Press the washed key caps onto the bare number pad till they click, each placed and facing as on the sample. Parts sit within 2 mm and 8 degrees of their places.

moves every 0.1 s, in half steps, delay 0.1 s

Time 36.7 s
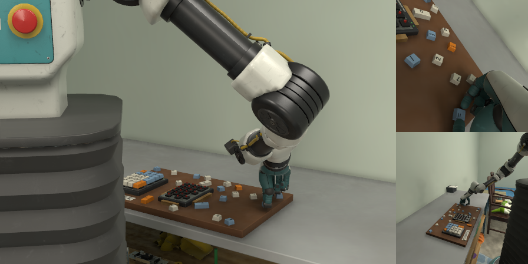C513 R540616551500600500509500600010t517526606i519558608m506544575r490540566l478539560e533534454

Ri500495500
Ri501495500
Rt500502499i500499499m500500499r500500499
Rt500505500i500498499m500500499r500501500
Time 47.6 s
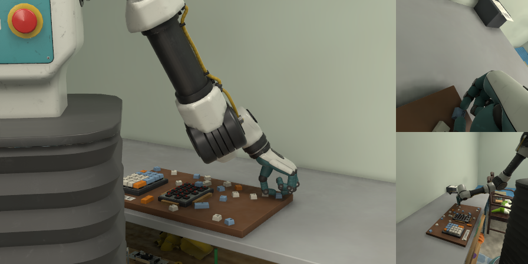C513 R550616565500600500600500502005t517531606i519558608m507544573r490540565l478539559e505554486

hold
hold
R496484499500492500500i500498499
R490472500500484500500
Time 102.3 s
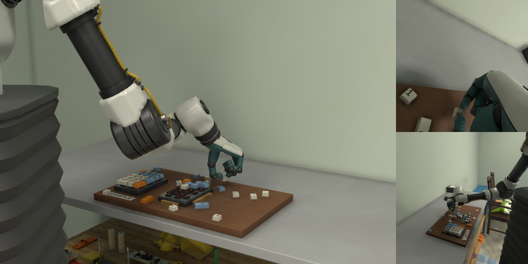C513 R514609585500600500592500538004t518531606i519558608m506543573r491540565l479539558e467556498

R445472450500564500500
R441482449500568500500
R441492449498568499500
R441496449497568500500
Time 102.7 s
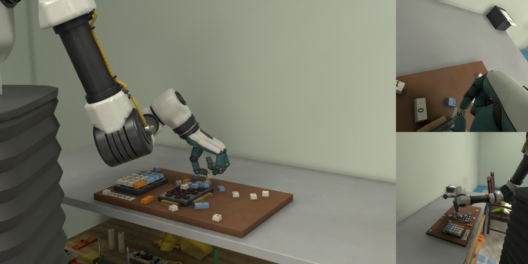C513 R503606575500600501600500495004t518531606i519558608m506543573r491540565l479539558e457560497

R441498449499568502500
R445500452499562502500
R451504459497556500500
R466504472497540500500
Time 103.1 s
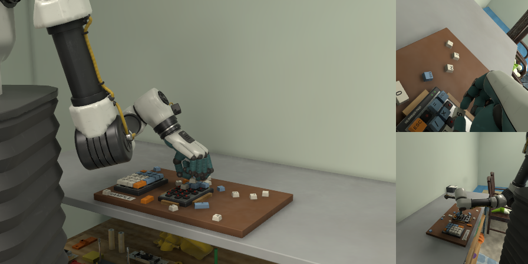C513 R492606565500600501589500454004t518531606i519558608m506543573r491540565l479539558e449562499

R479506485498524499500
R490504493500510500500
hold
hold
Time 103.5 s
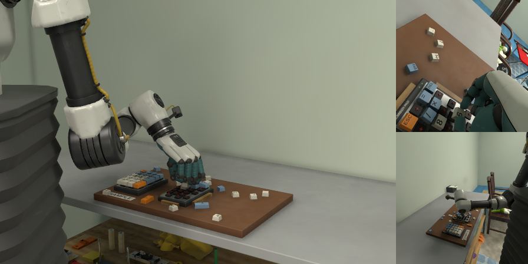C513 R490607563500600500583500445004t518531606i519558608m506543573r491540565l479539558e447562500

hold
R499504502500504500500
R499508502500506500500
R499512502
R498510499
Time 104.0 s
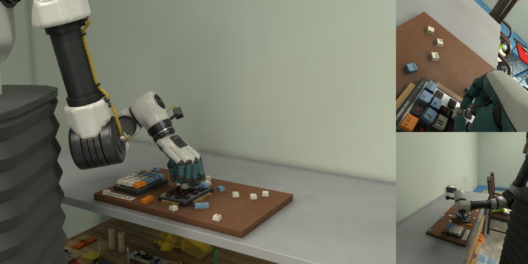C513 R490609563500600500582500443004t518531606i519558608m506543573r491540565l479539558e447562500

R498508499
R498504499
hold
Rm500500499l500500499
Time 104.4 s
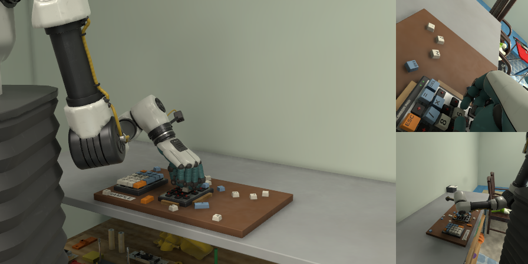C513 R490610563500600500582500443004t518531606i519558608m506543573r491540565l479539558e447562500

hold
hold
hold
Ri500501500m500500501l500500501
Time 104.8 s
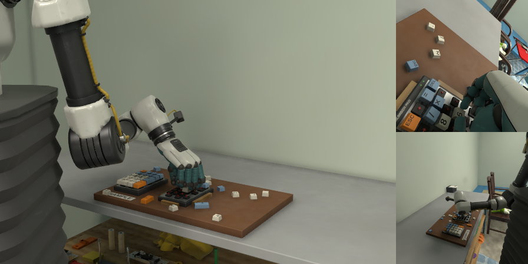C513 R490610563500600500582500443004t518532606i519558608m506543572r491540564l479539558e447562500

Rt500498500i500502500
Rt500495500i500505500
Rt500493502i499509500
Rt500497501m500500501r500500501
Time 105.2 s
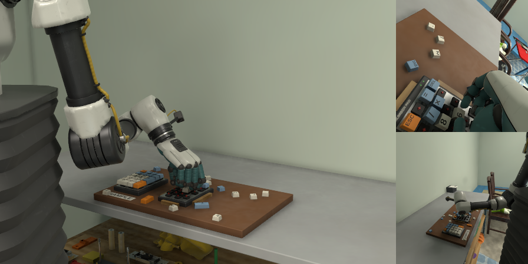C513 R490610563500600500582500443011t517527606i518563608m506543573r491540564l479539559e447562500

Rt500499500l500500501
hold
R497496500
R497494500
R497490500
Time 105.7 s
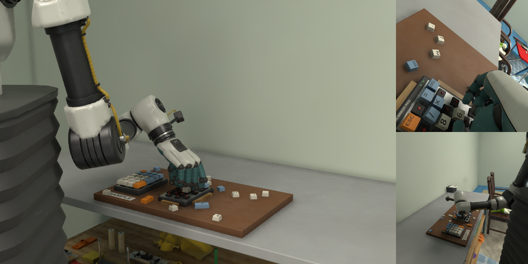C513 R490610563500600500582500443015t518526606i518568608m506543574r491540565l479539559e447562500

R499486502r500500501
R500486500
hold
hold
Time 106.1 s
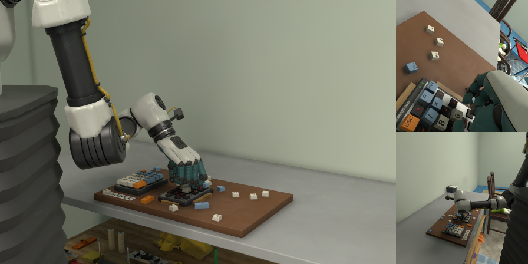C513 R490608563500600500582500443015t518526606i518568608m506543574r491540566l479539559e447562500

hold
R507498493496502495500
R515498486494502491500
R516500487494500491500
R508504491
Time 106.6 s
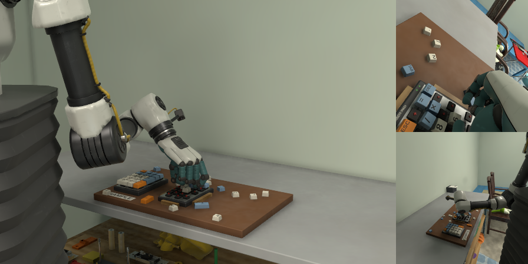C513 R492608561504600498581496442015t518526606i518568608m506543574r491540566l479539560e448562500

R502508497
R500512497498500499500
R498514499
R498518499
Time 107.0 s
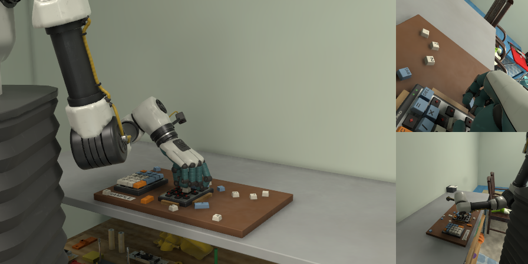C513 R493610561505600497582494443014t517527605i518568608m506543574r491540566l479539560e448562500

hold
hold
Rt501498504
hold
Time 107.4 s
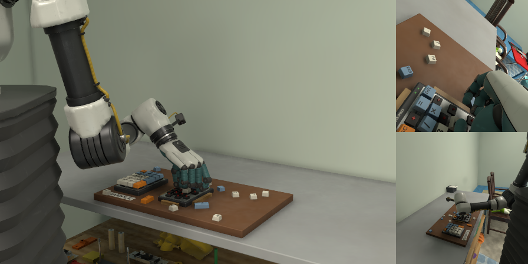C513 R493610561505600497582495443013t516528604i518568608m506543574r491540566l479539560e448562500

Rt501497505
R500506497
R500492497
R503482500t502497505
R505478506t501497503
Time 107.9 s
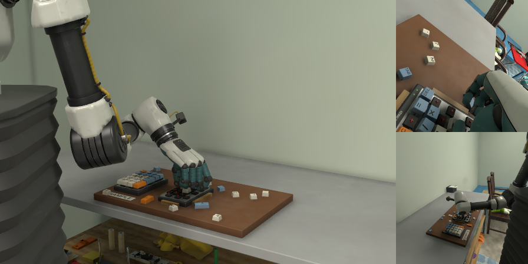C513 R494609561505600497582494442015t517525608i518568608m506543574r491540566l479539560e449562500

R518476523500506500500t500499500
R536482542503516502500t499501498
R552492558505532503500t499502497
R559504563505546503500
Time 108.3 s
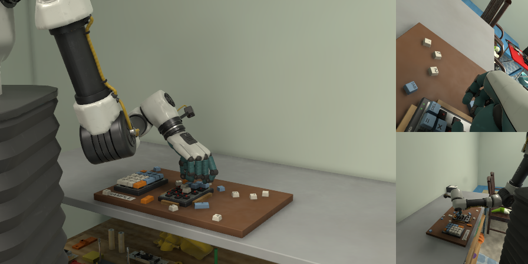C513 R500606568503600498575496434016t517525608i518568608m506543574r491540566l479539560e454559509

R557514559502552504500
R548524550503550502500
R535526537503542502500
R521522522504528501500
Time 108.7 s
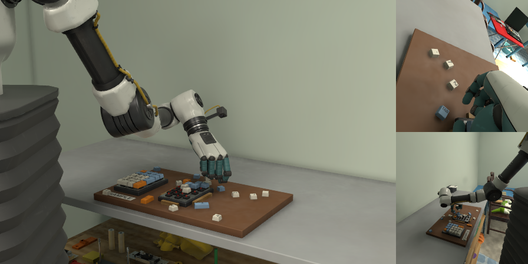C513 R510611578500600499549499413015t517526606i518568608m506543574r491540566l479539560e459549531

R512514511503516500500
hold
hold
hold
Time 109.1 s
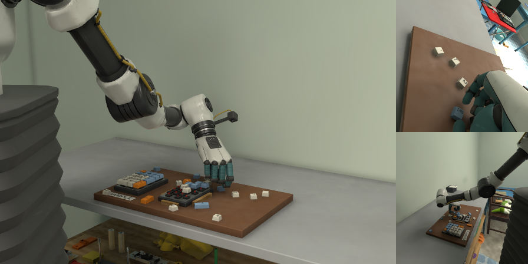C513 R512614580500600500543500410015t517526606i518568608m506543574r491540566l479539560e460546536

hold
hold
R498496496
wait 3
R498504496t500504500i500495500
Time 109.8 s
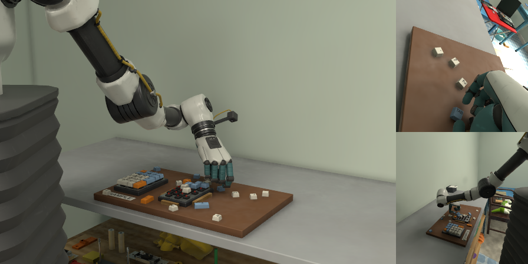C513 R512614580500600500543500410015t517526606i518568608m506543574r491540566l479539560e460546536

R496510495
R495508497i500495500
Rt501502500i501495500
R498496499500502500500t501502500i501495500
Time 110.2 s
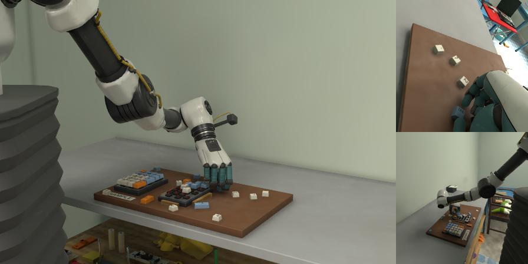C513 R512616579500600500543500410008t517530606i518562608m506543574r491540566l479539560e459546536

Rt500502500i500495500
R500496497500500500500t500503500i500495500
Rt500503500i501495500
Rt500500499i500499499r499500499
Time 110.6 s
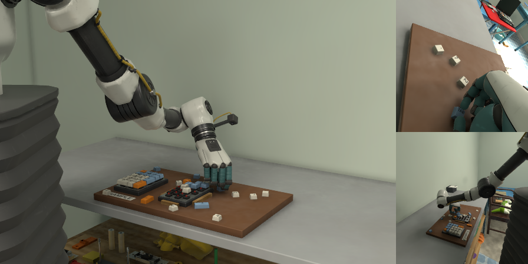C513 R512615579500600500543500410004t518532607i518558609m506543574r491540566l479539560e460546536

Rm500500499l500500499
Rr500500498
hold
hold
R496484499500494500500
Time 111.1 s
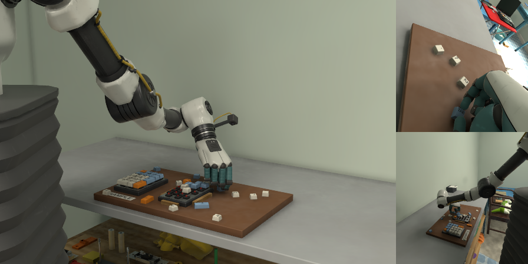C513 R512616579500600500543500410005t518531606i518558608m506543573r490540564l478539559e460546536

R493474500500484500500
R488472496500462500500
R482476495500440500500
R476478493500424500500
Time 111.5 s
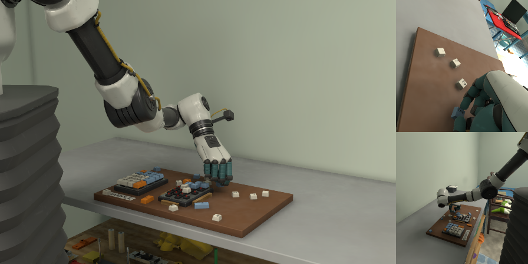C513 R511612579500600500558500418005t518531606i518558608m506543573r490540564l478539559e458551527

R473476496500416500500
R473474496500414500500
R473474496501412498500
R473480496501412498500
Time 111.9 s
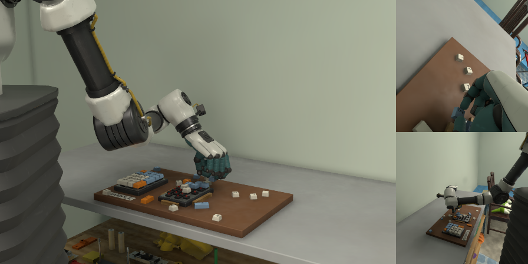C513 R506607579500600500593500462005t518531606i518558608m506543573r490540564l478539559e456558509

R475486497500412500500
R474492499500412500500
R473496501500412500500m500500499l501500499
R473498501502412501500
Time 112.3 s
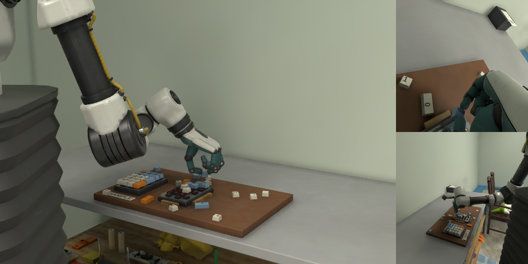C513 R501605578500600500598500522004t518531606i518558608m506543573r490540564l478539559e459559492

R473498501502412501500
R476500500502418501500
R478504500500428500500
R484506501500450500500
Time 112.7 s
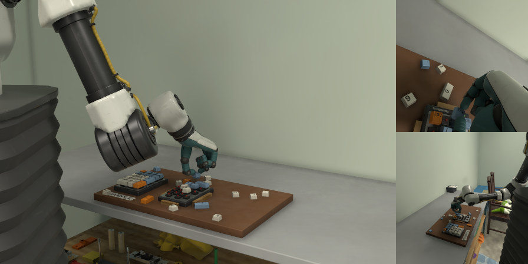C513 R496606578501600500570500572005t518531606i518558608m507544572r490540564l479539558e467555480

R490506500502472501500
R494504501500488503500
hold
R499498502500500500500
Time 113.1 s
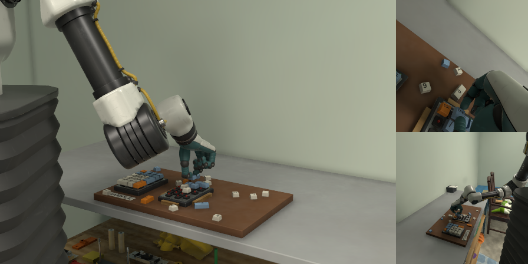C513 R495607578500600500555500584005t518531606i518558608m507544572r490540564l479539558e469553478

hold
hold
hold
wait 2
R498500503
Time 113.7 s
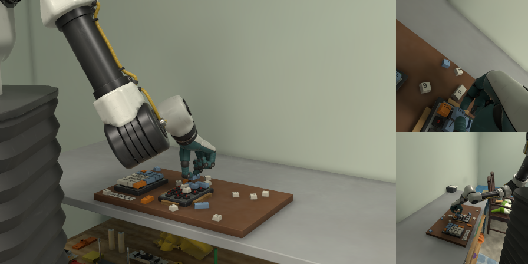C513 R495607578500600500555500583005t518531606i518558608m507544572r490540564l479539558e469553478

hold
hold
hold
R500498503500504500500
R502500501500506500500
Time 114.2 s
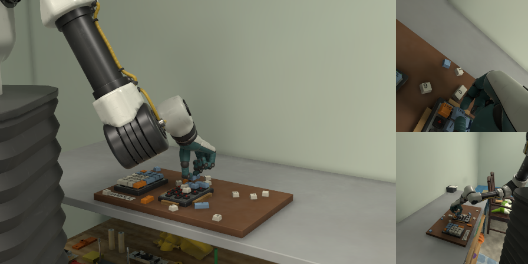C513 R495607579500600500555500583005t518531606i518558608m507544572r490540564l479539558e469554479

R500504500
R500506500
R499506502
R499508502
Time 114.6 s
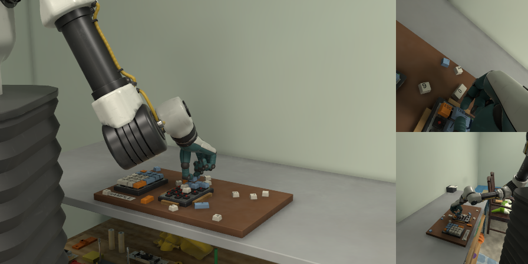C513 R495609579500600500557500582005t518531606i518558608m507544572r490540564l479539558e468554479

R497506500
R497504500
R497500500
hold
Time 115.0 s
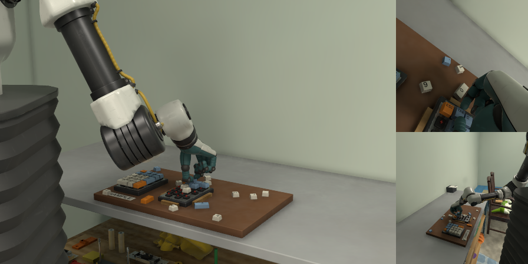C513 R495610579500600500557500582005t518531606i518558608m507544572r490540564l479539558e467555479

hold
hold
hold
Rt500499500i500501500
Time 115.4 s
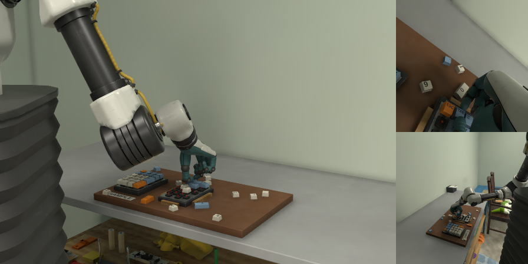C513 R495610579500600500557500582004t518531606i518558608m507543572r490540564l479539558e467555479

Rt500496500i500504500
Rt499494500i499506500
Rt500496500i499508500m500500501r500500501l500500501
Rm500500502
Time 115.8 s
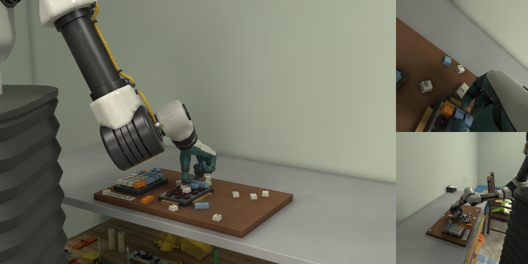C513 R495610579500600500557500582013t517526606i518564608m507543572r490540564l479539558e467555479

Rr500500502
Rl500500501
R499496502
R499492502
R497490500
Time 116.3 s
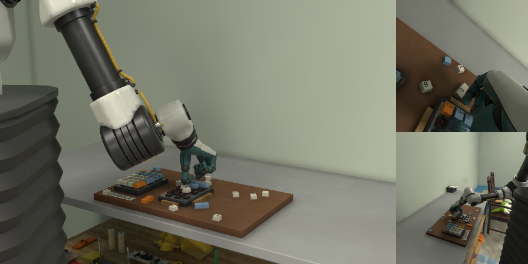C513 R495610579500600500557500582014t518526606i517567608m507543574r490540566l479539559e467554479

R498490499
R498492499
hold
hold
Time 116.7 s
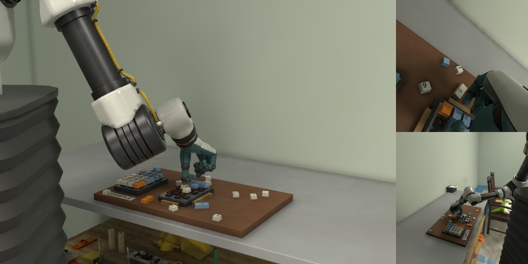C513 R495609579500600500557500582014t518526606i517567608m507543574r490540566l479539559e468554479

hold
R504498512504500498500
R510498521507500493500
R510500521507500493500
R504504512505500496500
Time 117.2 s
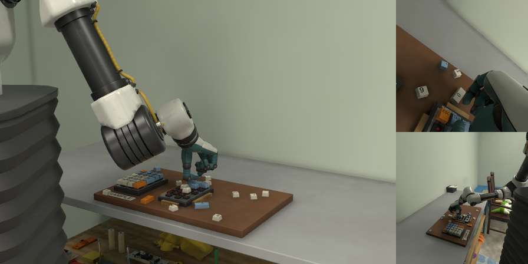C513 R497609582503600504557495582014t518526606i517567608m507543574r490540566l479539559e467555481

R501508506
R498512503
R499514502
R498518499
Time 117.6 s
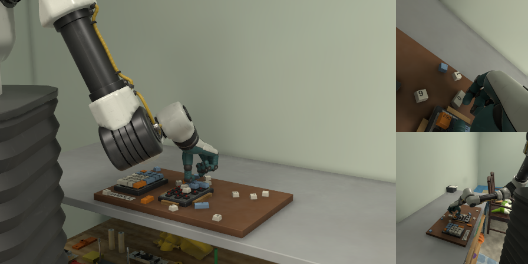C513 R497610582503600505557494582014t517527605i517567608m507543574r490540566l479539559e466555482

R500516500t500500502
hold
hold
R502500501t501498504
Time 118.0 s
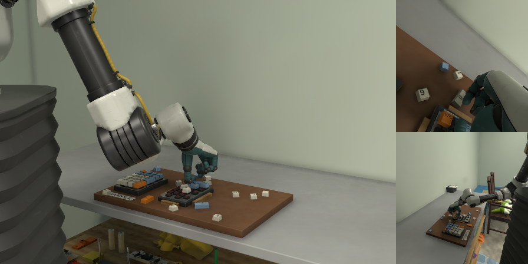C513 R497610582503600505557494582013t517527604i517567608m507543574r490540566l479539559e466556482

R500488503
R494480508501502498500t501498504
R483476520501506498500
R462478547500512500500t500500499
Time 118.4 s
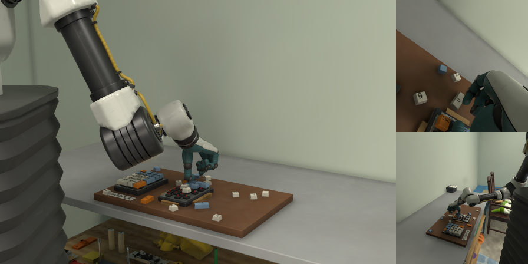C513 R496608584504600505559494581015t518525609i517567608m507543574r490540566l479539559e465556483

R445484576499516502500t500501498
R430492597496520502500
R425498608496522502500
R422504612496524502500
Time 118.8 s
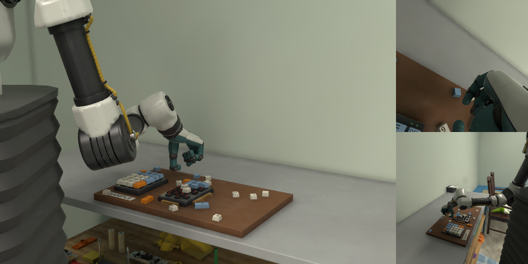C513 R484606601502600503569496573014t518526607i517567608m507543574r490540566l479539559e447562504

R423512607496524502500
R427520601498522503500
R435528589498520503500
R455526561499514502500
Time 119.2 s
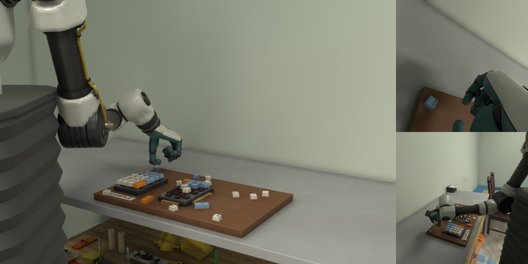C513 R470611622500600500579500561014t518526607i517567608m507543574r490540566l479539559e433556528

R472522534500508500500
R489512509
hold
hold
